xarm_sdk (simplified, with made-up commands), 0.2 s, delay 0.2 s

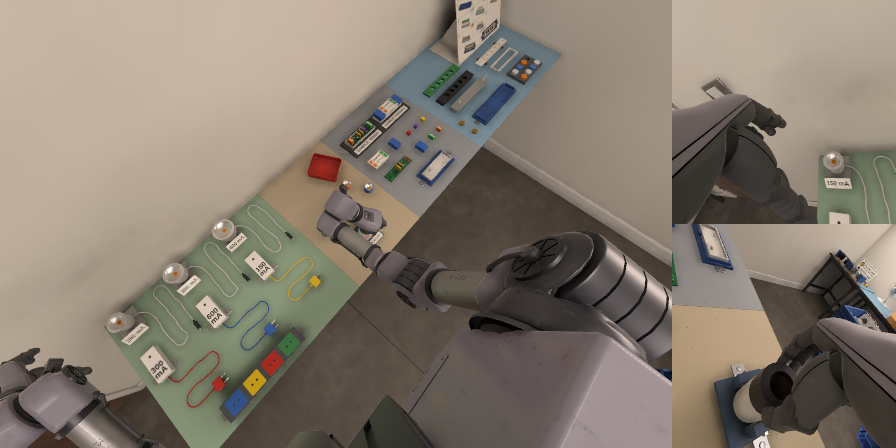R 345 -375 108, 0 0 -100, -75 -66 0, 51, tips 15 13 124, 23 79 126, 5 80 125, -11 40 66, -27 38 60. L 589 419 362, 19 -3 -98, -88 -46 -15, 96, tips 15 12 123, 26 -105 124, 5 -106 125, -16 -106 122, -40 -102 103. Base. Camera 198 -41 998, 24 -27 -93, -74 -67 0
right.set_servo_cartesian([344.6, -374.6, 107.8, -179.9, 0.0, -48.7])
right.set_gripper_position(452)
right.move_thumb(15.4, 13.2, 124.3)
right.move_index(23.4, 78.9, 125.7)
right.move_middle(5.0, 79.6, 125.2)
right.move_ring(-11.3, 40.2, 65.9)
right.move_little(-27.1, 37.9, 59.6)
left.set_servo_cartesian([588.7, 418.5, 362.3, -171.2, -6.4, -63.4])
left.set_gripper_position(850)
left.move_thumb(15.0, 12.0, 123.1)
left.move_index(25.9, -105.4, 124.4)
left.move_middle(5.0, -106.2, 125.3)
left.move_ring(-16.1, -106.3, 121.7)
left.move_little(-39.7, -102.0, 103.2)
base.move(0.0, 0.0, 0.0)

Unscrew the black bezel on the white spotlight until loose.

right.set_servo_cartesian([344.6, -373.9, 107.4, -180.1, -0.2, 1.0])
right.set_gripper_position(295)
right.move_thumb(19.8, 61.6, 107.1)
right.move_index(21.3, 53.6, 119.6)
right.move_middle(5.0, 54.2, 116.9)
right.move_ring(-11.4, 40.2, 60.6)
right.move_little(-27.2, 38.0, 55.3)
left.set_servo_cartesian([588.6, 419.0, 362.2, -171.2, -6.4, -63.4])
